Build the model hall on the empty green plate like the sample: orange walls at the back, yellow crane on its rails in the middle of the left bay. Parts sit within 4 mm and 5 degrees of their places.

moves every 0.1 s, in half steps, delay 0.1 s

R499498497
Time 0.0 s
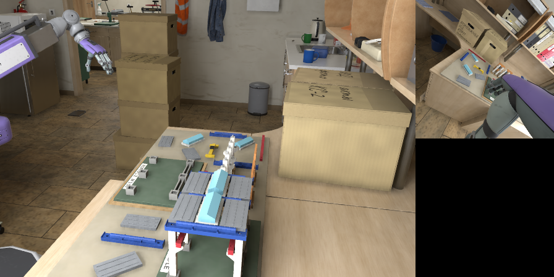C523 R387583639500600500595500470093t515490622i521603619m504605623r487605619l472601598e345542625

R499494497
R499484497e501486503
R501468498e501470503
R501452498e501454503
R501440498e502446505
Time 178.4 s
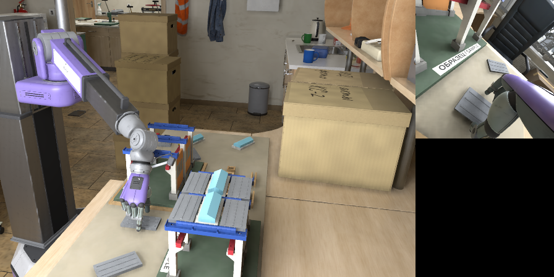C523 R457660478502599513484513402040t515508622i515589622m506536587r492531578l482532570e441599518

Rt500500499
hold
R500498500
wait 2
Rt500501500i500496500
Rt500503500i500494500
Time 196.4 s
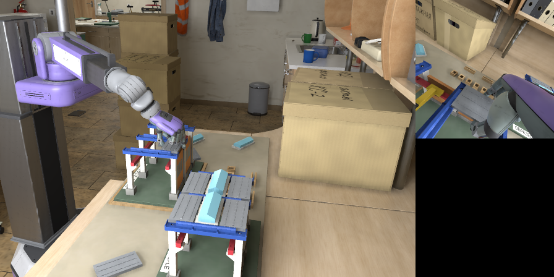C523 R476618525501597524599503483033t515509623i515582623m507533570r492529564l483531556e431568533

Rm500502511l500501507
Rt500501500m500503508r500500505
Rm500503506r500500505l500501503
R498492499t500499501i500502500r500500505l500501502
R498478499t500499500r500502504l500501506
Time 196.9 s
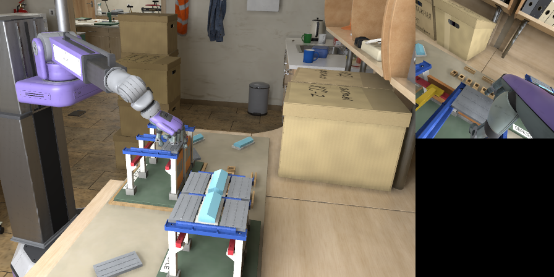C523 R476618525501597524599503483041t515506622i515588622m507536584r492530574l482531564e431568532

R498464499
R499454502
R499460502
hold
hold
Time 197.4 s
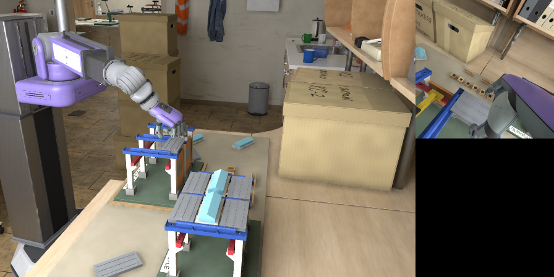C523 R476611525501597524599503483044t515505622i515590622m507536586r492532578l482532570e431561533

hold
Rl500500501
hold
B498497500
B493490500
B486479500
B479468500
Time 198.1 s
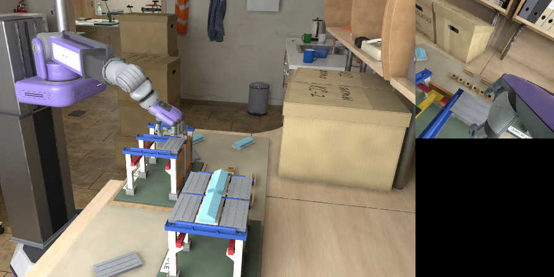C523 R475610524501597524599503483044t515505622i515590622m507536586r492532578l482532570e430561531

B474459500
B470453500
B468450500
B466448500
B468450500
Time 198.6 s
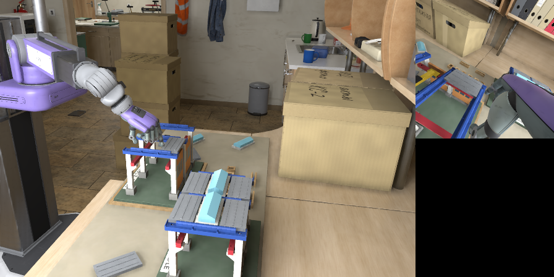C523 R456610507501597524599503483044t515505622i515590622m507536586r492532578l482532570e411561515

B471456500
B476464500
R501498503 B483474500
B491485500
hold
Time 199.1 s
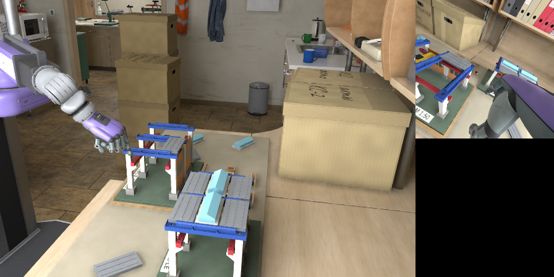C523 R436610491502597525599503483044t515505622i515590622m507536586r492532578l482532570e391561499

hold
hold
hold
hold
hold
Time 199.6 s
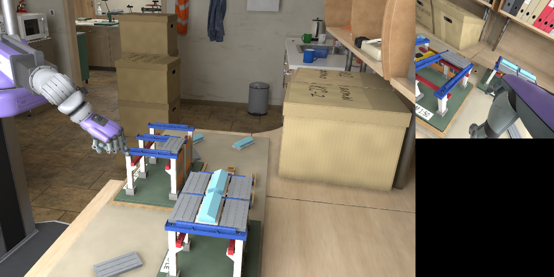C523 R435610490501597524599503483044t515505622i515590622m507536586r492532578l482532570e390561498

hold
R510510474497510501500
R523524445494520504500
R534540417492530505500
R538550405491536507500
R536560400491540507500
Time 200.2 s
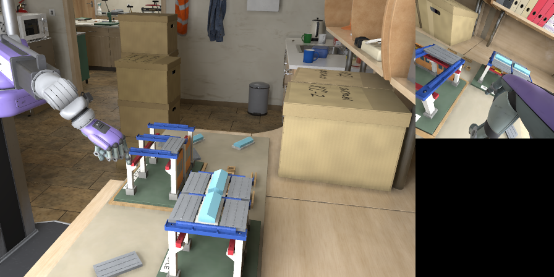C523 R439614481502598522596504473044t515505622i515590622m507536586r492532578l482532570e394564494

R533564397490540509500
R528566399489540511500
R525568400489542511500
R520570403489544511500
R517570406491542512500
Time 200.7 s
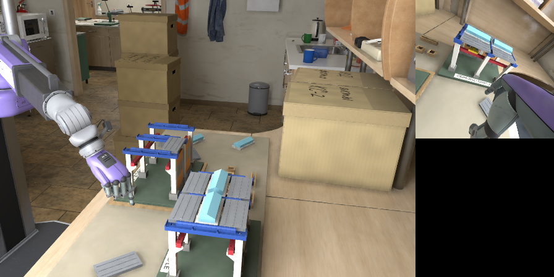C523 R447630457500599515582509443044t515505622i515590622m507536586r492532578l482532570e406575481

R513572409493542512500
R510572416493540512500
R505564431494536511500
R503554448495528507500
R501540470496518505500
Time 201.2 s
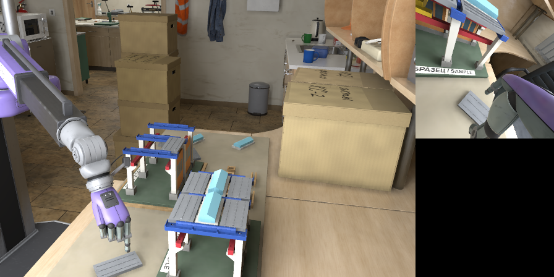C523 R450647437494599512558513420044t515505622i515590622m507536586r492532578l482532570e417589469

R499526487
R499512497
hold
R499498502500500500500
hold
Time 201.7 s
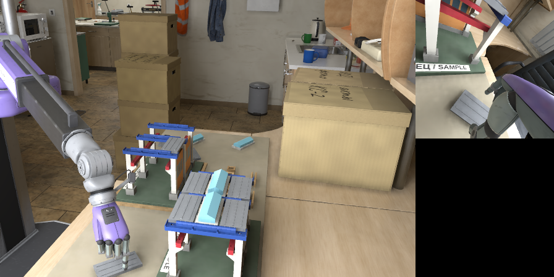C523 R450653432493599511551513415044t515505622i515590622m507536586r492532578l482532570e419594467

hold
R500518504
R502534505t500501500i500498500
R502540505i500499500
R499528502t500505501i500494501m500499499r500499498l500500499
R497516501t500503500i500498500m500500501r499500500l500500501
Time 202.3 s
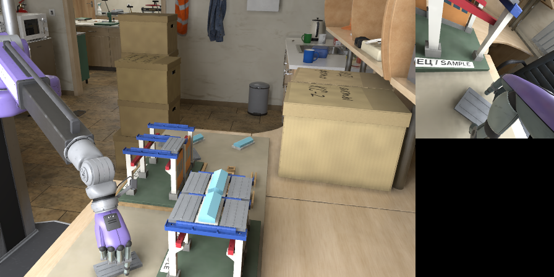C523 R450659433493599511551513415042t515505622i515589622m507536586r492532578l482532570e420599467

hold
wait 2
Rt500498500i500498500r500500499
Rt500502500i500495500l501501500
Ri500496500
Rt500503500i500494500
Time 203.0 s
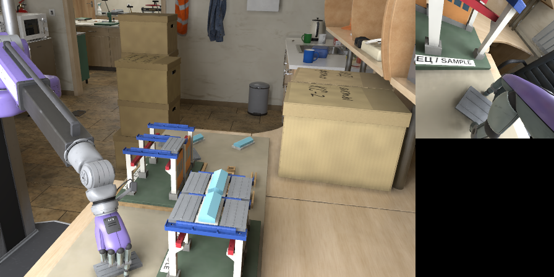C523 R450661433493599511551513415038t515508622i516586623m507536587r491532579l482532571e420601468

Rt500503500i500492500
Ri500491500
Rt500503500
Rt500503500i500494500
Rt500503500i500494500
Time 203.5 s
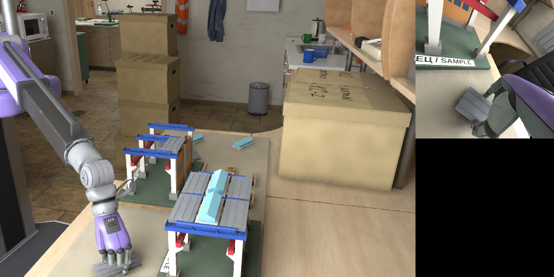C523 R450661433493599511551513415029t515513622i515577623m507536587r491532578l482532570e420601468

Rt500503500i500499500
Rt500504500
Rt500504500
Rt500504500
Rt500504500
Rt500504500
Rt500502499i500497500
Rt501509498i501490499m500499497r500499497l501500498
Rt501516497i501483499m500498496r501499496l501499496
Rt501518496i502481497m500498496l502499496
Rt501519496m500498496r500499496l502499496
Rt501521496i502481497m500498496r500499496l502500496
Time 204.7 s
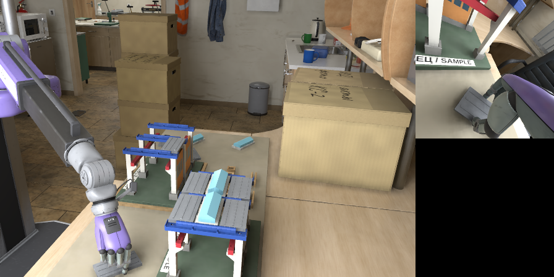C523 R450661433493599511551513415024t515516622i515576623m507535584r492531575l482532567e420601467

Rt502521495m500498496r500499496l501499496
Rm500499496r500499496l501499496
Rm500499496r500499496l500499496
R499498502m500499496r500499496
R499496502i502481497m500499496r500499496l500500498
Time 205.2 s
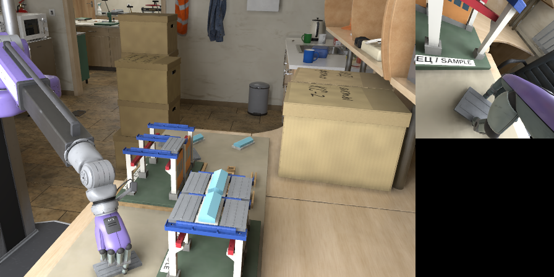C523 R450661433493599511551513415023t515517622i515575623m507533578r492529570l484530561e420601467

R499492502m500499496r500499496l500501498
R497490501
R499480502m500500497r500500496
R500468504501498498500
R504446519501494498500
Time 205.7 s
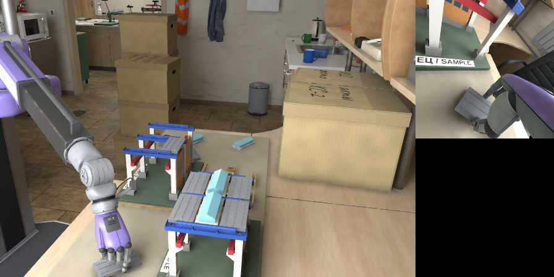C523 R450659433493599511551513415022t515517622i515575623m507531573r492528566l483531557e420599468

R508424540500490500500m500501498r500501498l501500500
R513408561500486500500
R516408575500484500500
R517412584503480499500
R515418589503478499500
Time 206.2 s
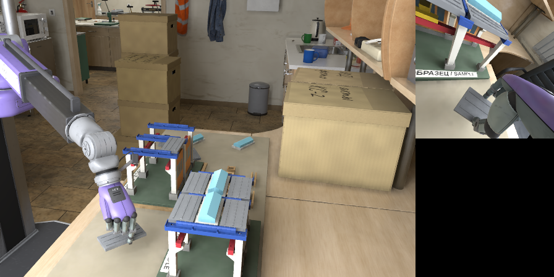C523 R453642443493599511558513420023t515517622i515575623m507532570r492529564l483531556e420585476

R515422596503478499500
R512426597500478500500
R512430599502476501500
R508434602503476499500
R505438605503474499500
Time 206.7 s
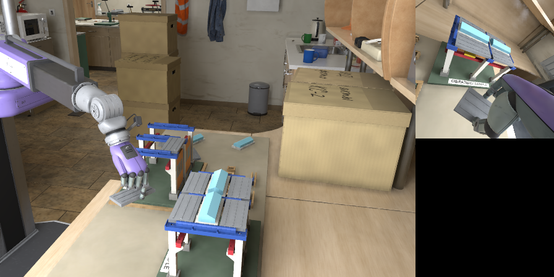C523 R456624466491599510572513432023t515517622i515575623m507532570r492529564l483531556e419569494

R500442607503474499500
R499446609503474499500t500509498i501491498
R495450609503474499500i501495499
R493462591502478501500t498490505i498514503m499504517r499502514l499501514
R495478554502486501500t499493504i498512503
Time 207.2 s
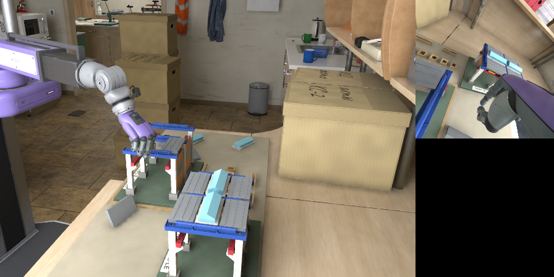C523 R457611491490599508585513449000t516538618i517555620m507532570r492529564l483531556e416557513

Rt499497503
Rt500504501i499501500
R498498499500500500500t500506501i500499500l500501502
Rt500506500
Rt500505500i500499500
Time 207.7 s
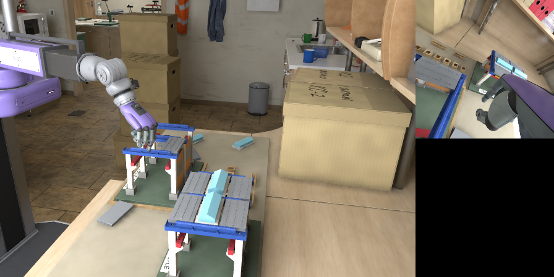C523 R456608498489599508588514454002t515534622i515566623m506536586r491531579l482532570e415555518

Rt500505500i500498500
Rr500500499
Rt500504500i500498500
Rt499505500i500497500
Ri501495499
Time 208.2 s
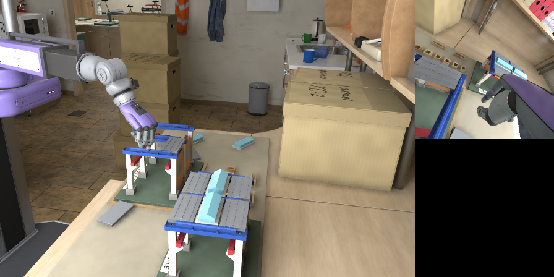C523 R456608498489599508588513454000t515540623i516564622m506537587r491531579l482532570e415555518

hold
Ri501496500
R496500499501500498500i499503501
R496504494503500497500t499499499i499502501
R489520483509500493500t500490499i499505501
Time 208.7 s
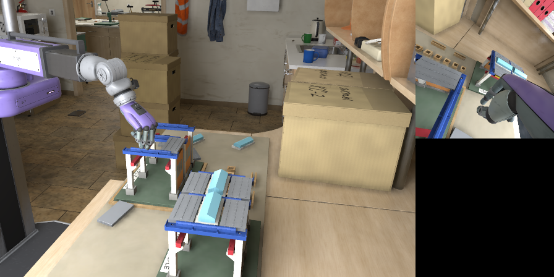C523 R456608498489599508588513454000t515541624i517559622m506537587r491531579l482532570e415555518

R481544471517500489500t500487499i499507501
R470570461523500483500t500486499i499510501
R462586453529500479500t500487499i500511500
R453594448533500476500t500488499i500511500
R445596447533500476500t500488500i500511500
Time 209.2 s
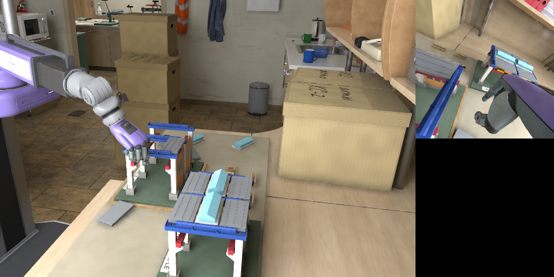C523 R452620492499597523589511456013t515526622i515570623m506537587r491531579l482532570e407567506

R438594451533500476500t500488500i500512500
R434590454533500476500t500488500i500511499
R429586456532502478500t500490500i500509499
R428582458531502480500
R434570464528502483500
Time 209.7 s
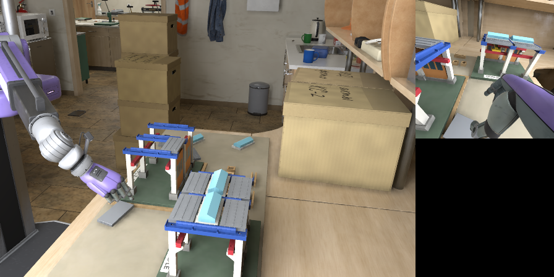C523 R438642481518586548591505458039t515508622i515587622m506537587r491531579l482532570e388593485

R446554473522500487500
R463538484514500490500
R479526492
R493514497503500499500
hold
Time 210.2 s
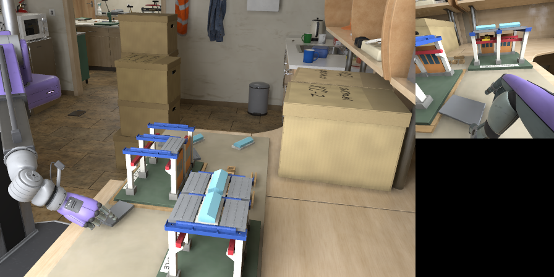C523 R427655475527575561591502458043t515505622i515590622m506537587r491531579l482532570e376610474

hold
hold
R503508510
R506518517
R510526525
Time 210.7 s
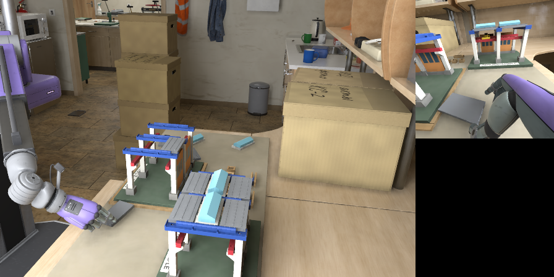C523 R427656476527574561591502458043t515505622i515590622m506537587r491531579l482532570e376611474

R510524523t500502500
R507520520t500503500i500497501
R505514515t500505500r500500499l501500500
Rt499500500i500501500l500500501
R501502503t499500500i500499500
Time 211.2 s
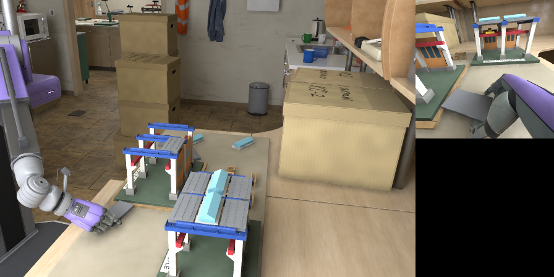C523 R429662480527574561591502458039t515509622i515588622m506536587r491531578l482532570e378616478

Rt500503500i500493501m500499499r500500498l500500499
Rt501511499i501485501m500498496r500499496l501499497
Rt501519498i501481500r500499496l502499496
Rt499499500i499502500m500501501r500500501l500501502
Rt499500500i499498500r500500501l500501502
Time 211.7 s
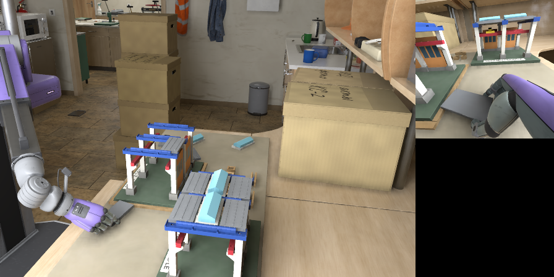C523 R430662480527574561591502458030t516513622i516580623m506535583r492531575l482531567e378616479

Rt500506500i500491500m500500499r500500498l501500500
Rt500513498i501483499m500498496r500499496l502499496
Rr500499496
Rt500516497i501483498m501498496r500499496l502499496
Rt500517497m501499496r500499496l501499496
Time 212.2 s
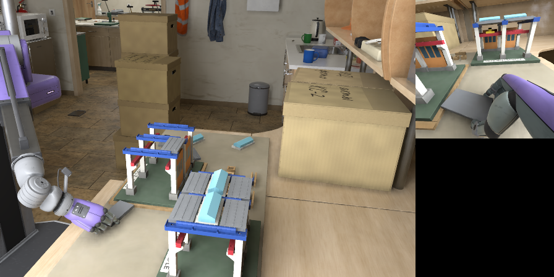C523 R430662480527574561591502458029t515513622i515579623m506534582r492530574l483531565e378616479

Rm500499496r500499496
Ri502482498m500499496r500499496l501500497
Rm500499496r500499496l501500497
R500498500m500499496r500499496
R500494500m500499496r500499496l500500498
R499492502
R497488501t501516497m500500497r500500497l500501499
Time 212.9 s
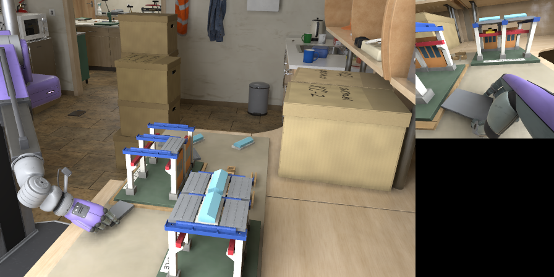C523 R430662480527574561591502458028t515513622i516579623m507532574r492528568l484530559e378616479

R497488501497500501500
R500486500495500502500
R501482498485500507500m500501498r500501497l501501499
R501476496474500512500
R501470492466500515500
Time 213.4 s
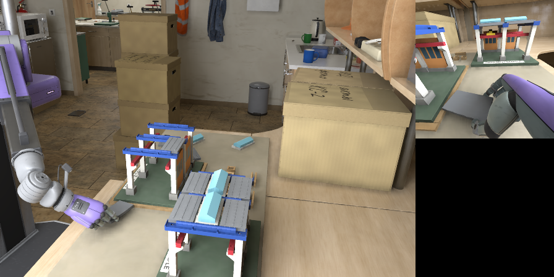C523 R430659480525577558591502458028t515513622i516579623m507532571r492528565l483531557e378612480

R502468490463500518500
R501466485461500517500
R503466482461500517500
R502466477462500515500
R501468475463500518500
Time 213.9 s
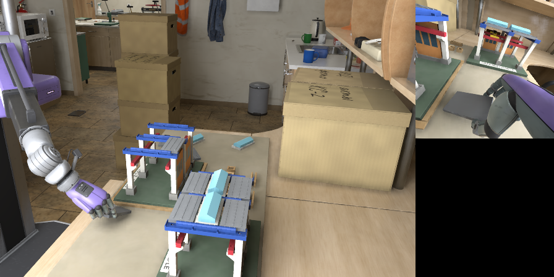C523 R430652476513594533590502457028t515513622i516579623m507533570r493529564l483531556e383598488

R501470475463500518500
R502472473461500517500
R502472473462500515500
R501474470462500515500
R501478470463500518500
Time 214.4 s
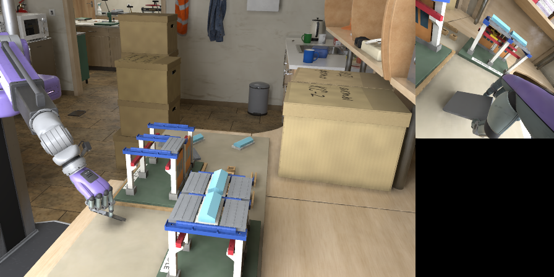C523 R430646469499600503590502457028t515513622i516579623m507533570r493529564l483531556e388589495

R501480468461500517500
R503480469461500517500
R502482471461500517500
R502486473461500517500
R501490475461500517500
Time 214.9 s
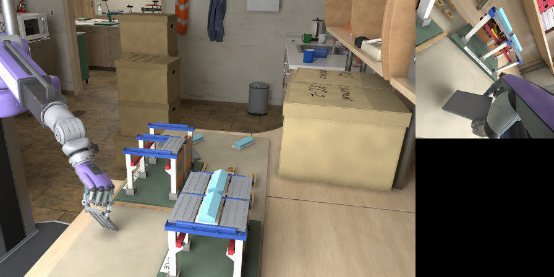C523 R429641460485595472590501456028t515513622i516579623m507533570r493529564l483531556e394586501

R500492477463500518500
R500496478463500518500
R501502481461500517500
R499506485461500517500
R502508490461500517500t502516497
